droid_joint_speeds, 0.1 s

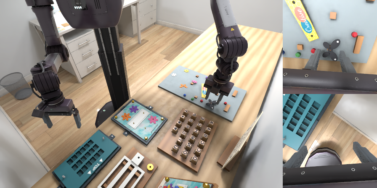R joints 13 -1 -16 95 -19 -99 35, 519 -104 110, 17 -6 -98, -1 -100 6, 110. L joints 71 83 -105 79 -56 4 49, 358 568 51, 0 0 -100, 63 78 0, 45. Torso joints 838. Base. Camera 876 243 646, -69 -4 -72, 0 100 -5

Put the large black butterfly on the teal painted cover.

[0.00, -0.01, 0.00, 0.01, 0.00, -0.01, 0.00, 0.00, -0.03, -0.08, -0.09, -0.05, 0.12, 0.02, 0.05, 0.59, -0.005, 0.000, 0.000, 0.00]
